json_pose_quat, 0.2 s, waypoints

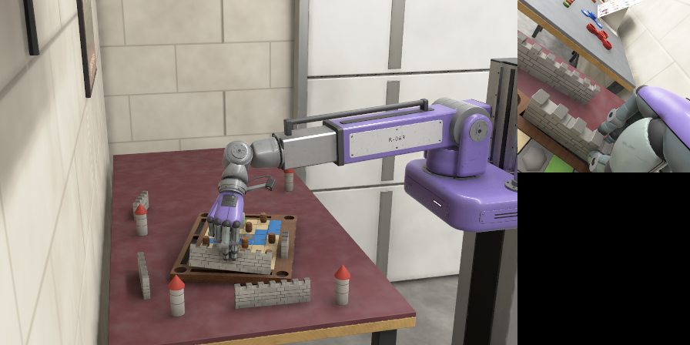R 691 174 66, 12 13 -98, 32 93 16, 9, tips 15 34 122, 24 57 122, 6 58 123, -8 28 64, -17 31 56. Base. Camera 910 1408 672, -21 -92 -32, -97 23 -1
{"arm": {"position": [0.691, 0.174, 0.066], "rotation": [0.047, 0.167, 0.982, 0.075], "gripper": 0.009, "thumb": [0.015, 0.034, 0.122], "index": [0.024, 0.057, 0.122], "middle": [0.006, 0.058, 0.123], "ring": [-0.008, 0.028, 0.064], "little": [-0.017, 0.031, 0.056]}, "base": [0.000, 0.000, 0.000]}

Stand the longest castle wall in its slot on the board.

{"arm": {"position": [0.692, 0.174, 0.064], "rotation": [0.041, 0.139, 0.988, 0.056], "gripper": 0.000, "thumb": [0.018, 0.055, 0.113], "index": [0.021, 0.049, 0.119], "middle": [0.006, 0.048, 0.118], "ring": [-0.008, 0.028, 0.063], "little": [-0.016, 0.030, 0.057]}}
